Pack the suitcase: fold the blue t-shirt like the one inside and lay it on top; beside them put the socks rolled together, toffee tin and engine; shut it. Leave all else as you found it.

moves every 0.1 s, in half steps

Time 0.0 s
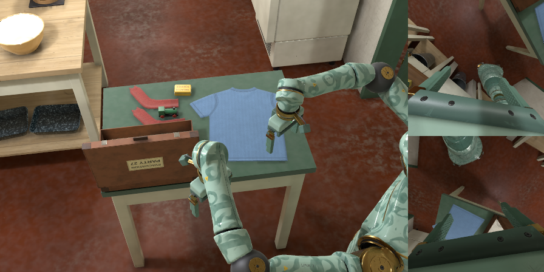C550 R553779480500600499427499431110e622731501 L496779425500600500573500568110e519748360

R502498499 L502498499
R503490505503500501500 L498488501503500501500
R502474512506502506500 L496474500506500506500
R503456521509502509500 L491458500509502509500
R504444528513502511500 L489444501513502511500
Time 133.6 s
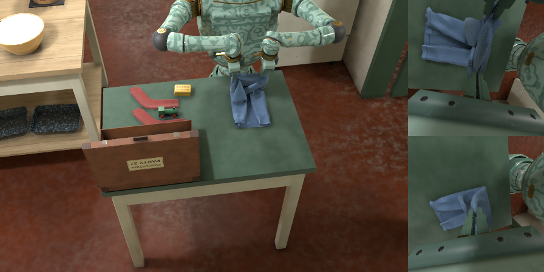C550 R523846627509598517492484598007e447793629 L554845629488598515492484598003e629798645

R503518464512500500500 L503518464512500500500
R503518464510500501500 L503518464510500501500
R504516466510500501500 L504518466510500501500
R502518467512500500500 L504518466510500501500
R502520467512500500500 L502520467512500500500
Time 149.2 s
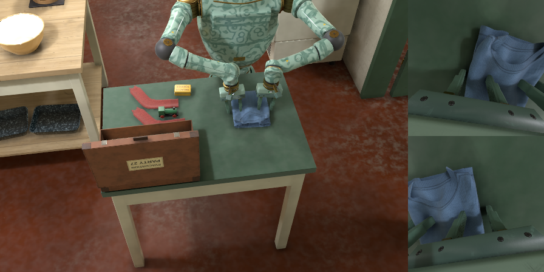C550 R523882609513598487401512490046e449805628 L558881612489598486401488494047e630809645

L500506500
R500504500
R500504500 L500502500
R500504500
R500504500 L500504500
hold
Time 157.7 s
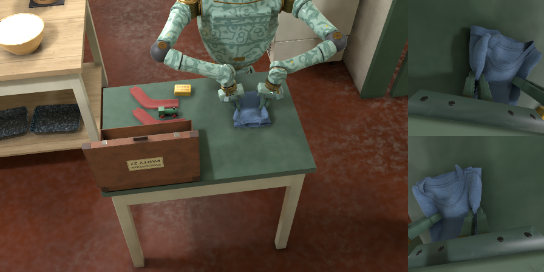C550 R527881609529595489404528489007e443810630 L555881611474595485404473496008e634814649

R500480500 L500482500
R500474500 L500476500
R500472500 L501472502
R498470501 L501470502
R498468501 L500468500
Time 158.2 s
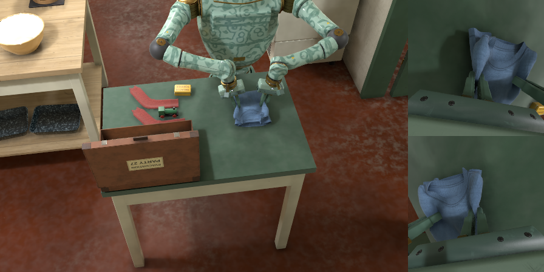C550 R527874609529595489404527489007e443806630 L555874611474595485404473496008e635810649

R500470500 L498468501
R500470500 L499470503
R501474502 L500474500
R499476503 L500476500
R498480501 L500480500
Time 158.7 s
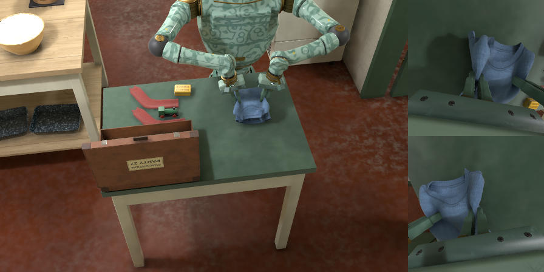C550 R527867609529595489404527489007e442802630 L555867611474595485404473496008e635805648

R500484500 L501486502
L501492502
hold
hold
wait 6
R498496501 L500498500
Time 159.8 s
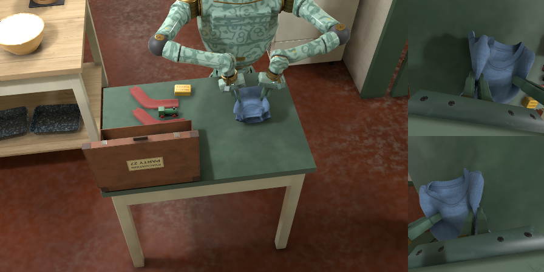C550 R527866609528595489404527489007e442801630 L555866611474595485404473496008e635804648

R499490498 L500490496
R501480493 L501480493
R500472488 L501472490
R501466486 L501468486
R502462483 L502462483
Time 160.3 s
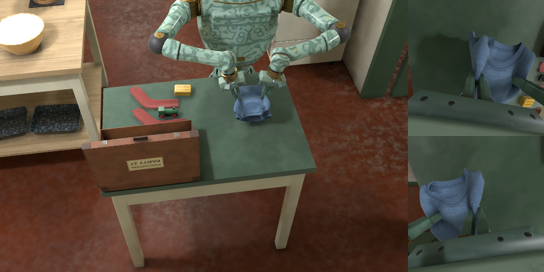C550 R527860606529595489404527489007e442798630 L555860609474595485404473496008e635801648

R501458481 L501456481
R501454481 L501454481
R503452480 L502454478
R503454480 L502454478
R501456481 L503456480
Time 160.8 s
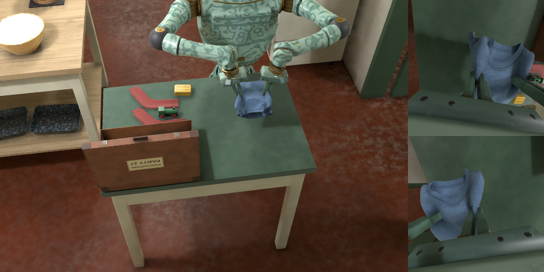C550 R528848601528595489404527489007e444792630 L555849603474595485404473496008e633795647

R500460484 L502460483
R500464484 L501464486
R502470487 L500470488
R501476490 L501476490
L502486495
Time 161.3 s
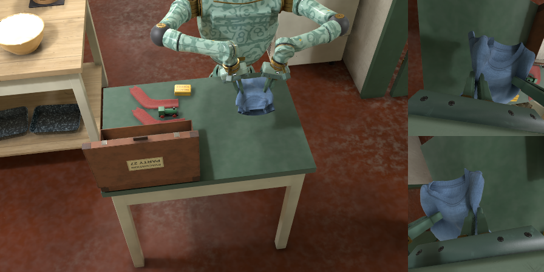C550 R528840597528595489404527489007e446787630 L556840599474595485404473496008e631790647

hold
hold
hold
R498498501
B500497500
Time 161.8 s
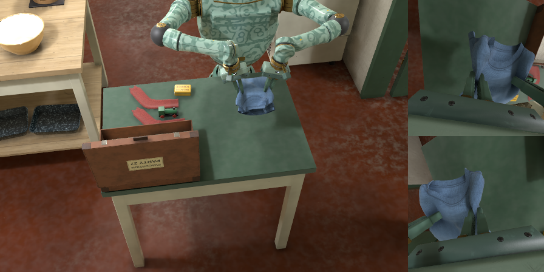C550 R528839596529595489404527489007e446787630 L556839599474595485404473496008e631790647

B500489501
B500480501
B501471502
B501464502
B501456503
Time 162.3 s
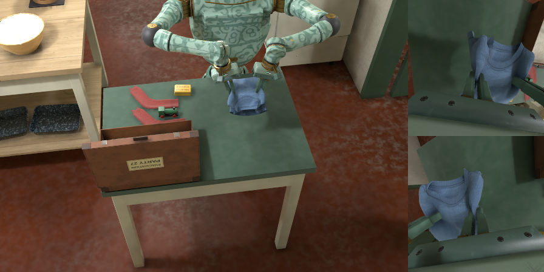C550 R517839595528595489404527488007e434787628 L545839597474595485404473495008e620790646

B501450503
B501445503
B501440503
B501437504
B501436504
